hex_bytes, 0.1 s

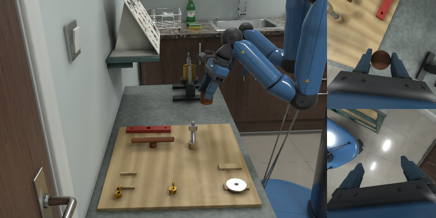R 377 557 1731, -15 99 2, -57 -10 81, 94. L 140 459 1176, -41 91 2, -25 -14 96, 48. Base. Camera 1408, -2 40 91, 100 4 0

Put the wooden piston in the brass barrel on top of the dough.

8008008008008008000007CC9247D37BD80484098B800800800
